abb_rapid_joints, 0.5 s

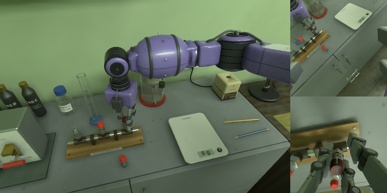R joints 80 51 -58 78 77 -90 -71, 642 -182 964, -1 0 -100, -93 -37 1, 21. L joints -50 108 71 135 -44 36 -52, 385 120 1203, 22 -75 -63, -98 -18 -13, 128. Torso joints 504. Camera 334 137 1456, 42 -62 -66, -84 -54 -3
T_ROB_R: MoveAbsJ [79.6,51.4,-57.8,77.9,77.3,-89.6,-70.6], vmax, fine, tool0;
T_ROB_R: g_MoveTo 21.4;
T_ROB_L: MoveAbsJ [-50.2,107.8,71.0,135.0,-44.2,35.8,-52.1], vmax, fine, tool0;
T_ROB_L: g_MoveTo 128.0;
Set_torso [504.2];

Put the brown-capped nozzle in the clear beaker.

T_ROB_R: MoveAbsJ [81.0,51.0,-59.1,76.7,78.1,-88.9,-107.3], vmax, fine, tool0;
T_ROB_R: g_MoveTo 0.0;
T_ROB_L: MoveAbsJ [-50.3,107.9,70.9,135.0,-44.2,35.7,-52.1], vmax, fine, tool0;
